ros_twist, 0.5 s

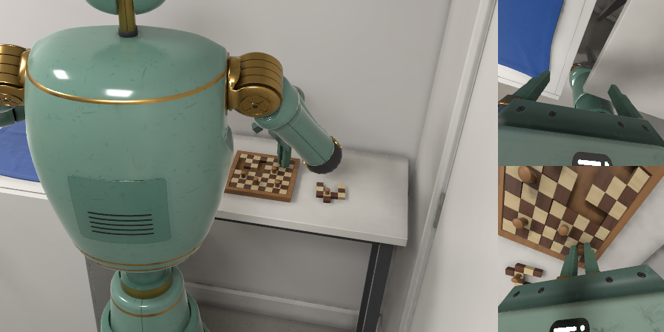R 444 -326 29, 0 0 -100, 86 52 0, 13. L 366 185 73, 0 0 -100, 0 -100 0, 110. Base. Camera -1075 -247 1119, 81 1 -59, 3 -100 3

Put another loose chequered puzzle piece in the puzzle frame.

right_twist: {linear: {x: 0.002, y: 0.002, z: 0.001}, angular: {x: 0.00, y: 0.00, z: 0.00}}
right_gripper: {position: 0.028}
left_twist: {linear: {x: 0.000, y: 0.000, z: 0.000}, angular: {x: 0.00, y: 0.00, z: 0.00}}
left_gripper: {position: 0.110}
cmd_vel: {linear: {x: 0.000, y: 0.000}, angular: {z: 0.000}}
